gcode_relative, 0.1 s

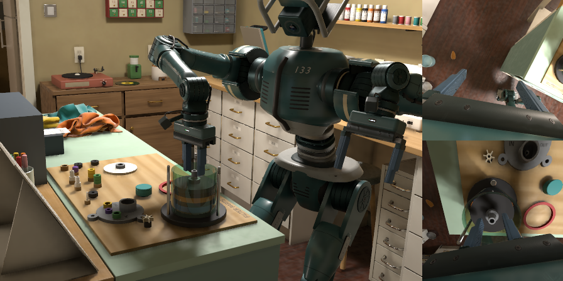R 468 -11 140, -1 0 -100, 0 -100 0, 41. L 359 407 220, 34 0 -94, -1 -100 0, 110. Base. Camera 1332 928 575, -67 -69 -27, -72 70 2

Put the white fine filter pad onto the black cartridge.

T1 G91 G1 X-0.7 Y-8.3 Z12.6 A0.0 B-0.1 C-0.2 S41.3
